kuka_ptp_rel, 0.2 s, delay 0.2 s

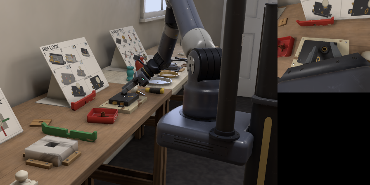R joints 46 58 86 72 52 47, 535 -244 826, 66 41 -64, 53 -85 0, 46. Torso joints 484. Base. Camera -315 1121 1266, 47 -84 -27, -87 -50 2

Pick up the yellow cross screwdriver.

PTP_REL {A1 5.65, A2 2.46, A3 -1.77, A4 4.73, A5 3.53, A6 -3.79}
GRIP(48.5)
